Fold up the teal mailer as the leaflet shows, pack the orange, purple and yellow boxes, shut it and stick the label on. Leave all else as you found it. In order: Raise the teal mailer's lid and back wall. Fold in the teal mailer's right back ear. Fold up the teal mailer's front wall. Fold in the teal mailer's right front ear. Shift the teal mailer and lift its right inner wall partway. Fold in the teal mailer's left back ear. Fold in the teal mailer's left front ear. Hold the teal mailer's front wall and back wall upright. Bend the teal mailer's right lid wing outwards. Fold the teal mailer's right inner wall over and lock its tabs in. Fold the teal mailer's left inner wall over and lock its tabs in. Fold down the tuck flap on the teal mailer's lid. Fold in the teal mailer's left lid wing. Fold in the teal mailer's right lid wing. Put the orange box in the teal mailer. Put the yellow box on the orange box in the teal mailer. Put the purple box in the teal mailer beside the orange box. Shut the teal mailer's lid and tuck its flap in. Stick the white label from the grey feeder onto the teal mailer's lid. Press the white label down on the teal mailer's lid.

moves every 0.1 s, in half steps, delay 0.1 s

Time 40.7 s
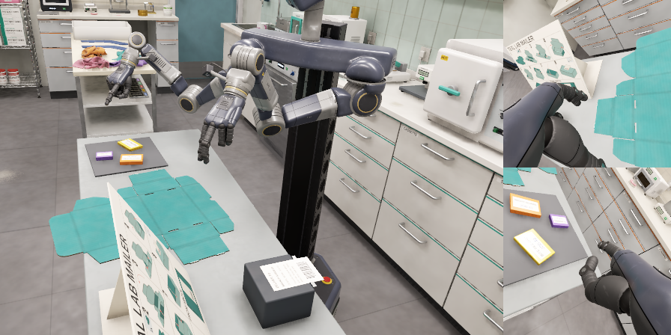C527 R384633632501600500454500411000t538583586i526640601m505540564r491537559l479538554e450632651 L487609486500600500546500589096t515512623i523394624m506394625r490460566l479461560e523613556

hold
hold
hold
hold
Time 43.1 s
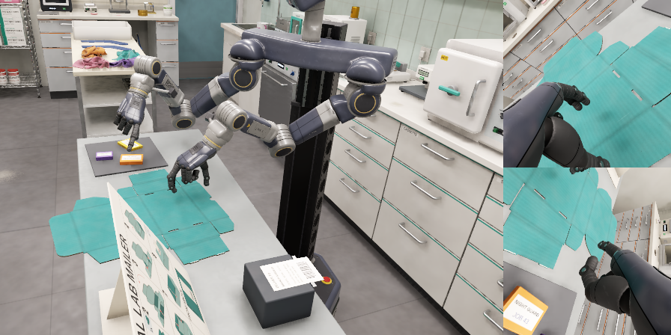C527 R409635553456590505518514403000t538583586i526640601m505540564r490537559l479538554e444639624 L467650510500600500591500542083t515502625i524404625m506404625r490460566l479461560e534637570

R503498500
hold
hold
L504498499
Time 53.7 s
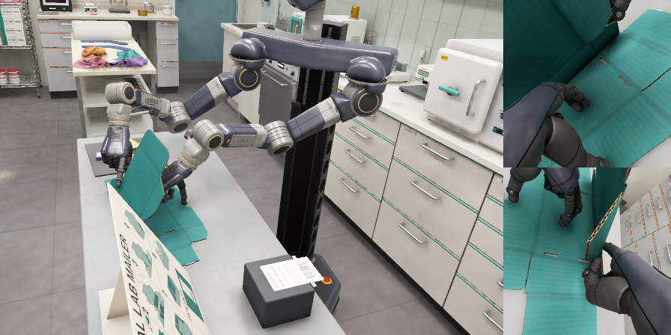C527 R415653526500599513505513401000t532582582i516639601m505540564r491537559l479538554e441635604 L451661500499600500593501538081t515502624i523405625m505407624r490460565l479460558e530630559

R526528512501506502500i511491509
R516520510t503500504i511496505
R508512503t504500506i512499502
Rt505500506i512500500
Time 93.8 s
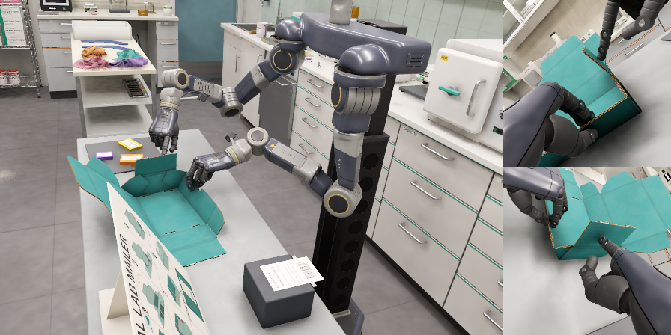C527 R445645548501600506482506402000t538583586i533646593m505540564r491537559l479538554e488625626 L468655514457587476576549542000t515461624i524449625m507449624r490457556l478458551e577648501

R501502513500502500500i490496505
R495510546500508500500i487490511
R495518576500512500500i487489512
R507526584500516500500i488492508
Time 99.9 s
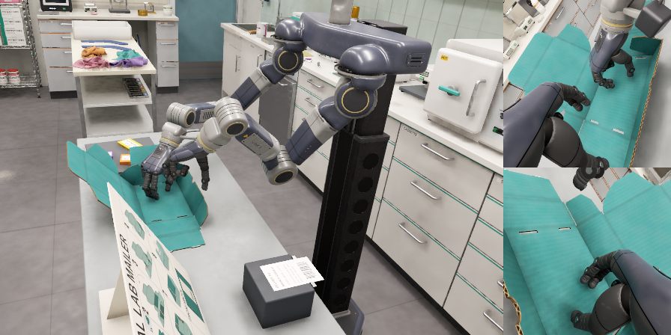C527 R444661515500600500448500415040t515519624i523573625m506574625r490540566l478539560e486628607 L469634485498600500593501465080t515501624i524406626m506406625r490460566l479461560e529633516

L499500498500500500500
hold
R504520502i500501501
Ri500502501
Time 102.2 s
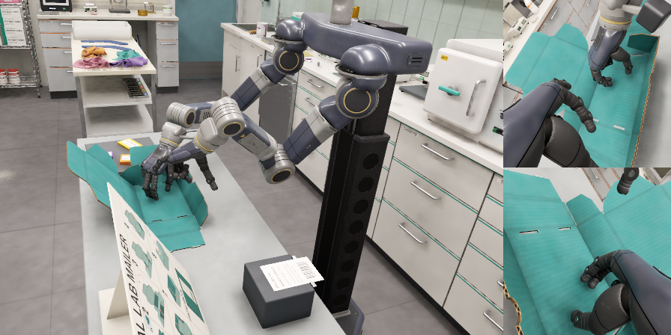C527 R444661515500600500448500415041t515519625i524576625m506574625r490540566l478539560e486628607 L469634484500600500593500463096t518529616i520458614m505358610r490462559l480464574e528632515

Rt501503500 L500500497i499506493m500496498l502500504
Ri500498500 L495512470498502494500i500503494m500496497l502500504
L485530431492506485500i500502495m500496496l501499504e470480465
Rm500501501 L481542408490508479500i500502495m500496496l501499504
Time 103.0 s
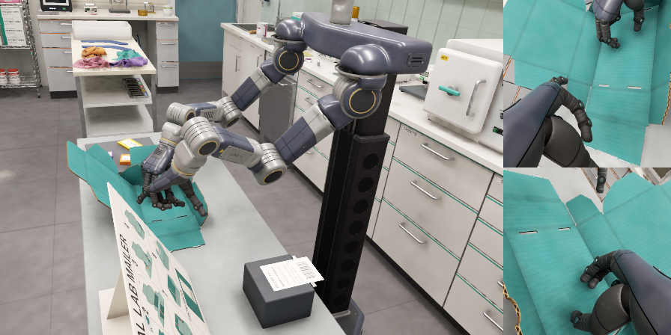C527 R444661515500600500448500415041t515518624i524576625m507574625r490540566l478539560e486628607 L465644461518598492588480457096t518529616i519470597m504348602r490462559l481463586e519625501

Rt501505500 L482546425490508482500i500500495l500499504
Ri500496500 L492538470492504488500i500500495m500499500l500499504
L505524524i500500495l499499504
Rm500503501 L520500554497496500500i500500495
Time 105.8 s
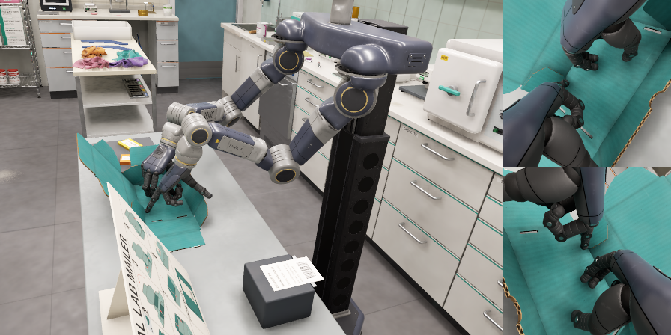C527 R444661515500600500448500415041t515519624i523575625m506575625r490540566l478539560e486628607 L464657494533594500594467500096t518529615i520458564m503351608r490462559l480461594e533634520

Ri500499500 Lm496495494
Ri500498500 Lm504494494
L499500496m511495494
L501480480500504500500m514495494
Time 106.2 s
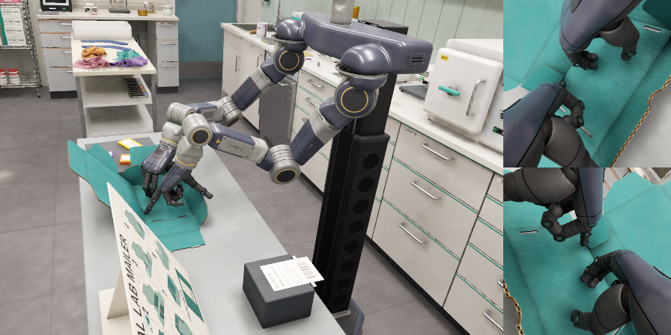C527 R444661515500600500448500415041t515519625i524575625m506575626r490540566l478539560e486628607 L465658494534594500594466500096t518529615i520458564m498349605r490462559l480461594e533634520

Rm500498500 L504450462500514500500m514495493
L508436445500520500500m508495493
Rt501506499 L513440433500522500500m499495493
L514450419500522500500m492496495
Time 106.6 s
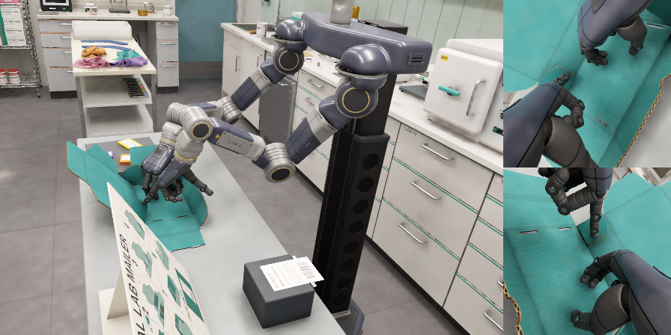C527 R444661515500600500448500415040t515519625i524574625m506575626r490540566l478539560e486628607 L466649486534594497594466492096t518529615i520458564m514345599r490462559l480461594e528631516

L515460410500522497500m491500500e458468452
L512476434500516497500m494502503
L505492472500506500500
Rt501507499 Lm499499499
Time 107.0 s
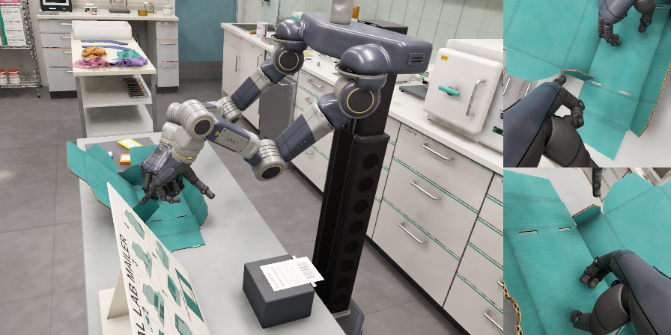C527 R444661515500600500448500415040t515518624i524574625m506574625r490540566l478539560e486628607 L469640469534594492591466478096t518529615i520458564m505345600r490462559l480461594e520625507

Ri500501500 Lm500499499
hold
hold
Rt500507499 L506500500500498500500
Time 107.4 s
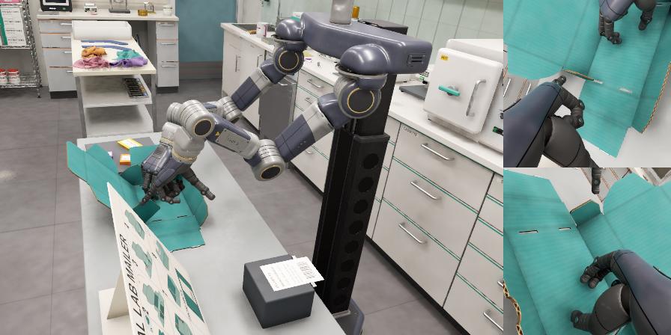C527 R444661515500600500448500415041t515519624i524574625m506575625r490540566l478539560e486628607 L469640469533594492591466478096t518529615i520458564m504344599r490462559l480461594e520625507

L537500502500492497500
Rt500508499 L569500506499484496500e516512542
L589502510499476496500e507492584
L598504518500472494500e508482597
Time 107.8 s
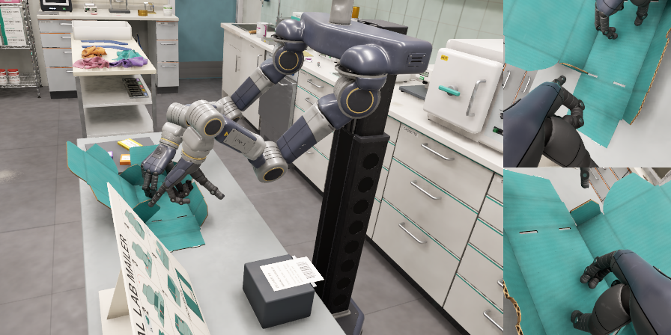C527 R444661515500600500448500415041t515518624i524574625m506574625r490540566l478539560e486628607 L477640469535594494592465484096t518529615i520458564m504344599r490462559l480461594e522627511

L600508524501472492500e516486585
L599512525501474492500e525494571
Rt501508500 L590520527500480494500e534494569
L577532534499488496500e540490574
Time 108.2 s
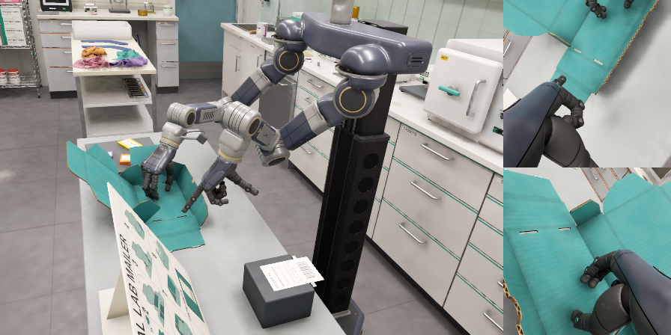C527 R444661515500600500448500415040t515519624i524574625m506575625r490540566l478539560e486629607 L498642475539592501592461503096t518530615i520458564m504344599r490462559l480461594e526625529

L557542543e546484580
L532544549500498497500e546476580
L497528540502500496500e514458559
L465502520502500493500m501500499e475448530
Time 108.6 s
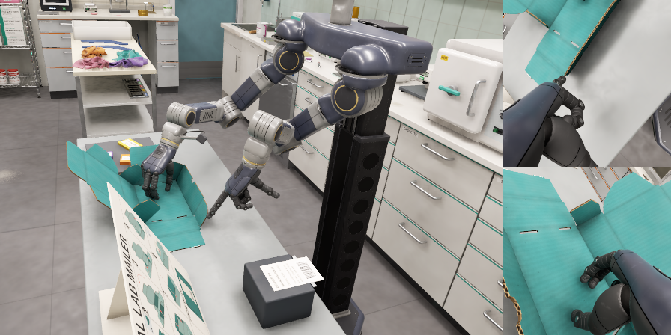C527 R444661515500600500448500415040t515520625i524575625m506575625r490540566l478539560e486628607 L511650484540592503591460509096t518530615i520458564m503344600r490462559l480461594e535622546

Rm500497500 L443480508505504488500m508496494e443438505
Rt501507499 L435466501510506484500m514495493e424424489
L433462508511508479500m514496495e427414489
R503522503502500499500t501507499 L435464517510508478500m514502502e441412490
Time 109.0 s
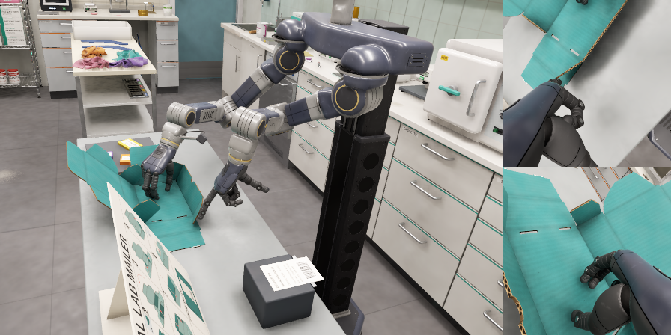C527 R444661515500600500448500415040t515520625i524574625m506575625r490540566l478539560e486628607 L502647485547588507588453509096t518530615i520458564m496343597r490462559l480461594e525608549

L439470521507506478500m511506506e458432489
L441482527506504479500m508507509e473460487
Ri500500501 L453492531505502482500m501505507e481470490
L464500532505502485500m492505506e486466496
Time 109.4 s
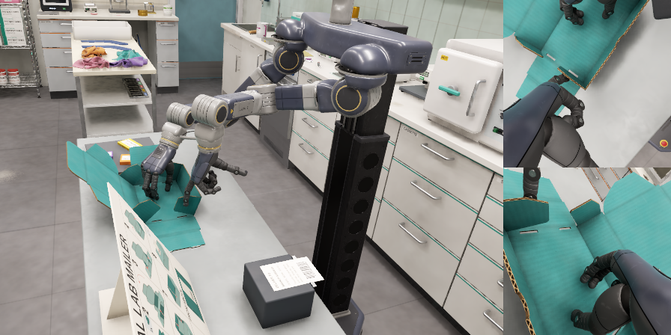C527 R444661515500600500448500415040t515520624i524575625m506575625r490540566l478539560e486628607 L489640490562578510578438503096t518530615i520458564m513348603r490462559l480461594e516594547

L474506534505502488500m487499500e492472499
Rt500505499 L481512536505502488500m486494493e497490500
L489516530503500492500m488490487e501502502
L497518521502500496500m496495492e505504506
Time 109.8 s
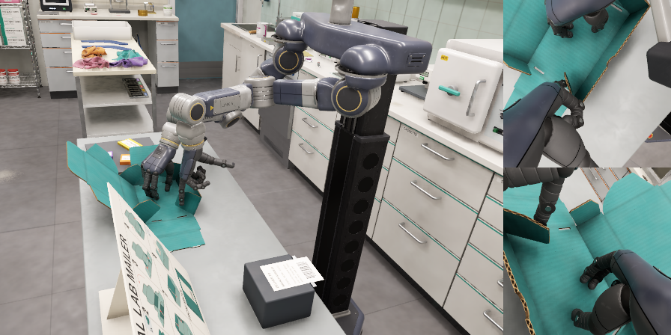C527 R444661515500600499448500415037t515521624i524574626m506573625r490540566l478539560e486629607 L483641498570570512571429500096t518530615i520458564m499349605r490462559l480461594e514589547

Rm500501500 L505518517m507495493
Rt500503500i499501500 L506518516m514496495
Rt500502500 L509516513m514501502
Rm500502500 L511514512m513509510
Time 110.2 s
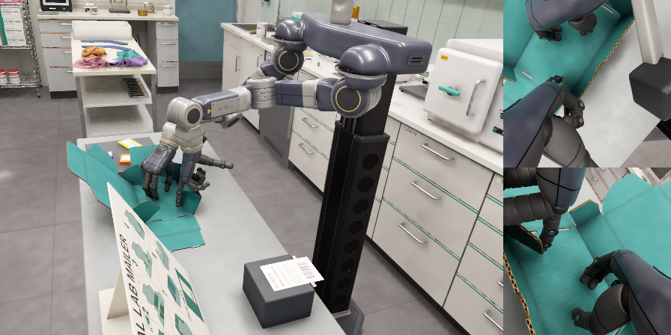C527 R444661515500600499448499415036t515522624i524574626m506573625r490540566l478539560e487629608 L483645503571569513570428499096t518530615i520458564m500341594r490462559l480461594e516590549

Rt500501500 L508508509m512513514
Rt500500501 Lm506511512
R503520503 Lm498507508
Rt501499501 Lm490505507
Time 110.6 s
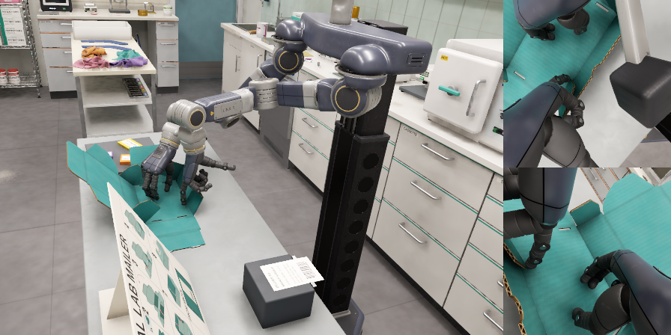C527 R444661515500600499448500415037t515522624i523574625m506574625r490540566l478539560e486629607 L484647504571569513570429500096t518530615i520458564m512348603r490462559l480461594e518591551

Ri500501500 Lm487504505
Rt501498500 Lm487502502
Rt501497500 Lm489500498
Lm495495493
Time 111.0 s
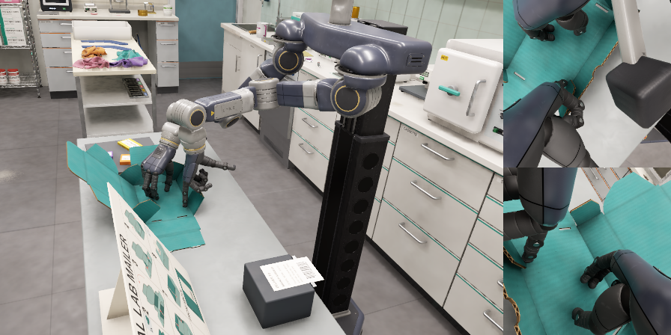C527 R444661515500600500448500415037t515522624i524574625m506574625r490540566l478539560e486628607 L485646505571570513570429499096t518530615i520458564m500350606r490462559l480461594e518591551

Rt501496501 L502484487m503495493
Rm500501501 L503458473498500501500m514495493
Rt501495501 L510446460498500507500m514497496e483460493
L520450450498500510500m510501501e482450492
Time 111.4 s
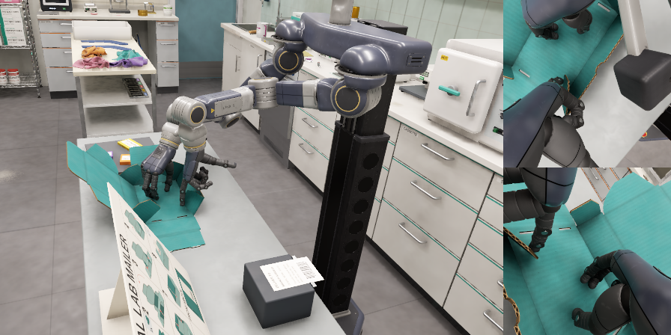C527 R444661515500600500448500415037t515522624i524574625m506574625r490540566l478539560e486628607 L485642502571570512570429500096t518530615i520458564m500344598r490462559l480461594e517590550

L532466443496500514500m500503505e488470492
Rt501494501m500502501 L545482436495500518500m496503505
L537494454496500514500
Rt501493501i500502501 L514498480
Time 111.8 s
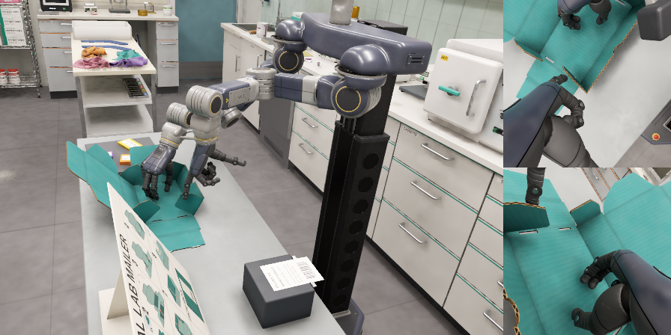C527 R444661515500600500448500415037t515521624i524574625m506574625r490540566l478539560e486629607 L492635490562577511578437501096t518530615i520458564m507346600r490462559l480461594e514583549

L502500496m499501501
Rt501493501m500503501
Rt501493501
Rt501492501
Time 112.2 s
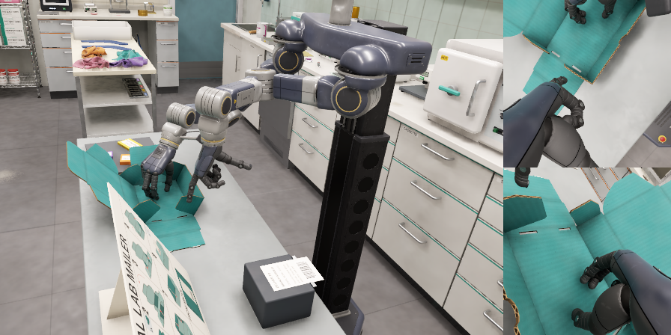C527 R444661515500600500448500415037t515521624i524573625m506574625r490540566l478539560e486629607 L493635487561579510579439502096t518530615i520458564m505347602r490462559l480461594e514584548

Ri500503501 L500500500500498500500
Rt501491501 L488506495505492509500
L471512488511484519500
Ri500504500 L463514485515480524500
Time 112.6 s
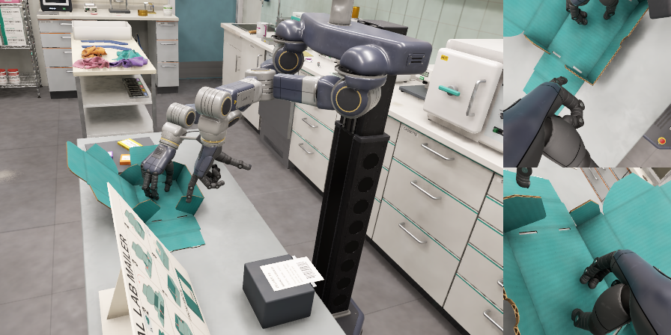C527 R444661515500600500448500415038t515521624i524573626m506574625r490540566l478539560e486629607 L492635487558580513581441503096t518530615i520458564m504347602r490462559l480461594e513583547

L463516485515478524500
Rt500491501 L464516486515478524500e482486473
L464516486514478525500e483482475
L464516486514478525500
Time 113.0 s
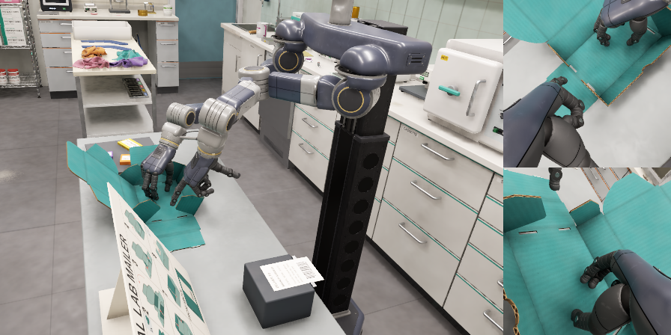C527 R444661515500600500448500415039t515520624i524574625m506574625r490540566l478539560e486628607 L483639485540586530589455511096t518530615i520458564m504347602r490462559l480461594e509581541

Rt500491501 L464518486515478524500
L465518488517478525500
L472518490515478527500
Rt500490501m501503501 L479518492514478525500
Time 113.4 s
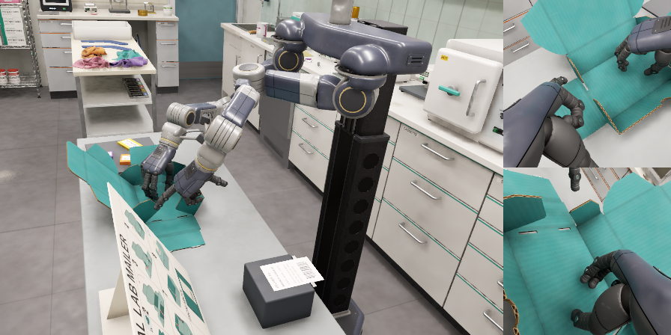C527 R444661515500600500448500415039t515520624i524574625m506574625r490540566l478539560e486628607 L474643482517587546593470521096t518530615i520458564m504347602r490462559l480461594e505579535

L485520492515478524500
Ri500504501 L488520492515478524500
L492520494514480525500
Rm500503501 L495522494514478525500
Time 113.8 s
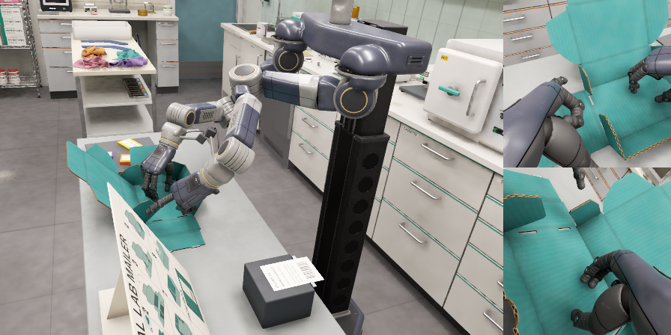C527 R444661515500600500448500415039t516520624i524574625m507574625r490540566l478539560e486628607 L469647481493582557593485534096t518530615i520458564m504347602r490462559l480461594e503579530

Rt499490501 L496522495515478524500e492502475
L495526497515478524500
Ri501503500m500502501 L492530499515480524500
L485538510513488515500
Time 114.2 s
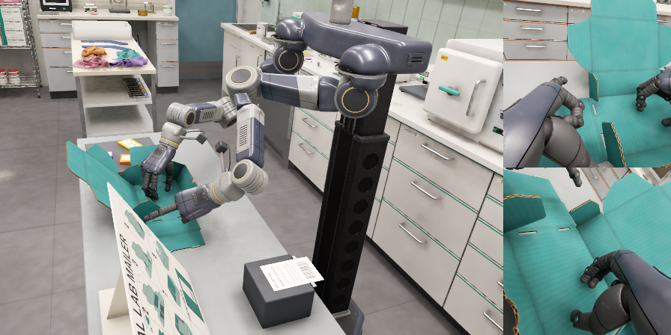C527 R444661515500600500448500415041t515519625i523574626m507575625r490540566l478539560e486628607 L467651480468572562587497548096t518530615i520458564m504347602r490462559l480461594e502581525

L479542524510498505500
L474532531506506500500
Rt499492500 L473516529502510499500
Ri500501500 L472504519500510497500e499496498
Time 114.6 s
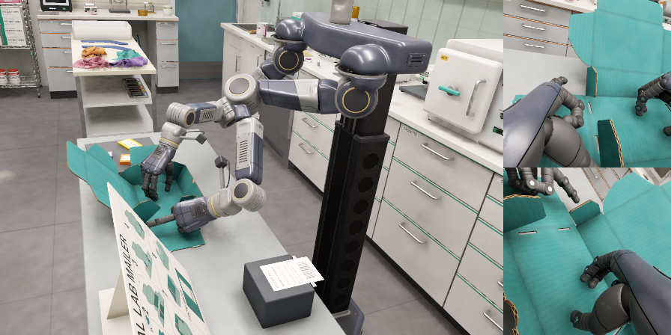C527 R444661515500600500448500415041t515518625i524576625m507575625r490540566l478539560e486628607 L462659484462564566586499551096t518530615i520458564m504347602r490462559l480461594e502585524

L468500506500510497500t500502499
Rt499493500m499501500 L470500508502518499500t501502499
Rt500503500i499498500m500498500r500500499l501500499 L478500517501528502500t502502499
Rt501510499i499495500m500495499r500500497l501500497 L489496518498522504500t502503498
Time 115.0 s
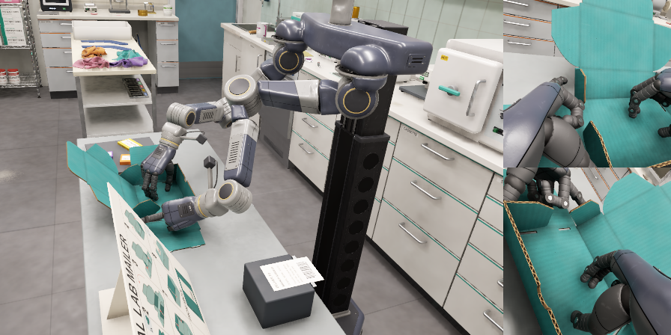C527 R444661515500600500447500415042t515518624i524576625m506574625r490540566l478539560e486628607 L457660487470564571591497541096t516531614i520458564m504347602r490462559l480461594e501586522

Rt501517497i499492499m500492498 L499490514497508505500t501502498
Rr500500497l500500497 L505484512495500507500
Rt501511498m500498499r500500497l500500498 L506480510497498508500t502500500m502500500
Rt500498501i500499501m500503501l501500498 L508482506497498508500t501496503
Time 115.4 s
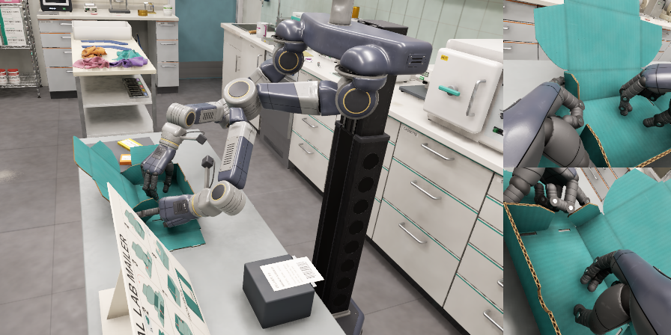C527 R444661515500600500447500415023t515531622i523570624m506567623r490540563l479540557e486629607 L456658489475564572595501532096t515534611i520458564m504347602r490462559l480461594e502587522

Rt499486503i501505502m500508502r500500502l500500503 L510484505497500508500t500495504m502500500
Rt499485503i501507502r500499503 L507488505t500494504m503500500
Rt499483502 L503494503498500501500t500495504m504500501
Rt499483502i501508501m500503501r500500502 Lt500496502
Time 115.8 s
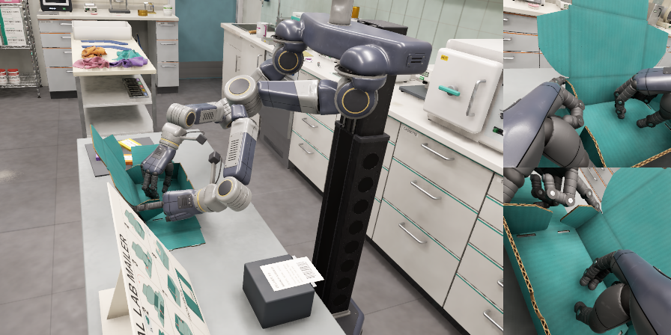C527 R444661515500600499447499415026t516529623i523570625m506572625r491540563l479539558e487629608 L458655490471565571594506532096t513530614i520458564m504346602r490462559l480461594e502586524

Rt499483502i502509501 Lt501499500m504502502
Rt499484501i502509501 Lt501504498m503500500
Rt499484501i501508501m500503501r500501501
Rt499484501i501507501l500499501
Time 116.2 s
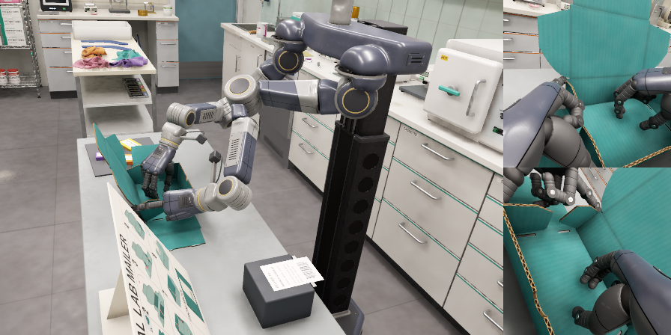C527 R444661515500600500447500415034t515524624i524573625m506573625r491540565l479540559e486629607 L458655490471565571594506533096t513526616i520458564m505346602r490462559l480461594e502586524

Ri501507501 Lt501499501m498505506l498492506
Ri501507501m501503501 Lt502489505m498508509l498490507
Lt504477509l498489507
Rt499491501 Lt506465510l498488506
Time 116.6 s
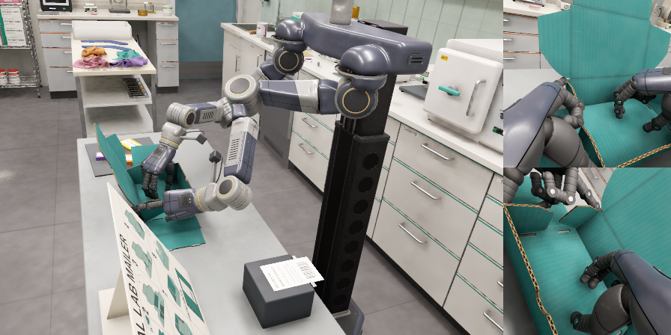C527 R444661515500600500447500415042t515517624i524574625m506574625r491540566l478539560e486629607 L458654490471565571594506533096t513525618i520458564m503348604r490462559l478455599e502586524

Rt499493501i500507501 Lt507466509m502504504l497488505
Lm504504504l497488504
Rt502496501 Lt504479504m500502502l497490503
Rt504497501m500500501 Ll498493502
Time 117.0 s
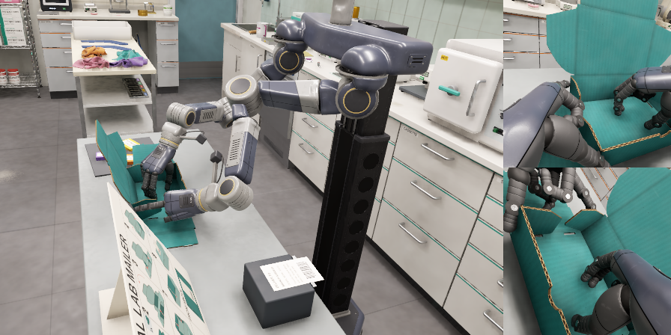C527 R443661515499600500447500415047t512514625i523578626m507576626r491540566l478539560e486628607 L459654489472565571595506532082t515503626i520458564m505353610r490462559l475440606e502586524

Rt505498501i501501501 Ll499495502
R510522502t506499500i501500500 Ll499496502
Ri501499500 Lt503490501
Rt507500500i502498500m499499500
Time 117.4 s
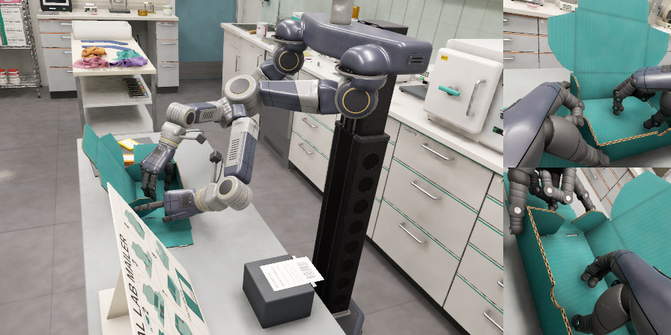C527 R443661515499600500447500415048t511515625i523579626m507576626r491540566l478539560e486628607 L458655490472565571595506532076t516497627i520458564m504354611r490462559l473432609e502586524

Rt507502500i501497500
Rt508503500i501496500 L497500503
Rt508504500i501495500m500498500 L498500504e499492498
Rt507505500 L500500506
Rt507505500i500494499 L498500501500500500500
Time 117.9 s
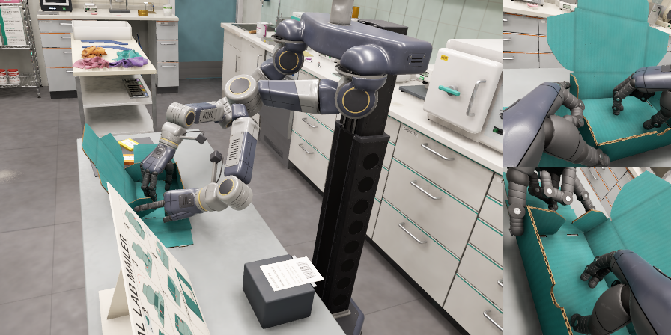C527 R443661515499600500447499415047t514515625i524578626m506576626r491540566l478539560e486628607 L458655490472565571595506532075t516496627i520458564m504354611r490462559l472430609e502585524

Rt506506500i500494499m500498499 L496500498
Rt505507500i499493499 L493500495
L492500494
Rt505506500i499496500 L492500494
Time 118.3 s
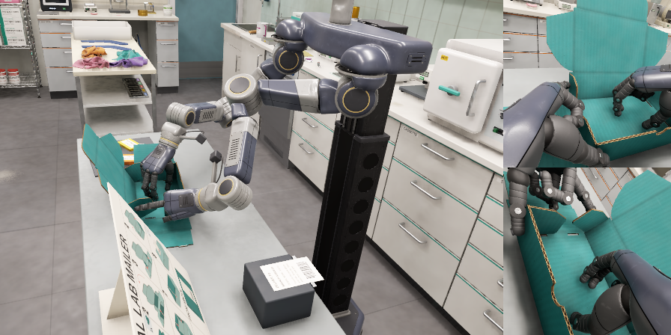C527 R443661516500600500447500415042t515517624i525575625m506574625r491540566l478539560e486628607 L458655490472565571595506531074t517495627i520458564m504354611r490462559l472430609e502585523

Rt506506500m500501501 L490500495
Rt506506500 L490500495
Rt505506499m500501500 L490502498
Ri500495499 L489504499
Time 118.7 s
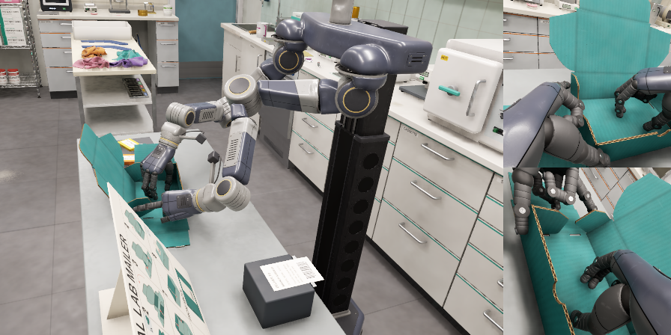C527 R443661515500600500447500415041t516519625i524575626m506574625r491540566l478539560e486628607 L457655489472565571595506531075t517496627i520458564m504354611r490462559l472430609e502585523

L490508501
Rt503504500 L492512499
Rt503503500 L493514501
L491516502
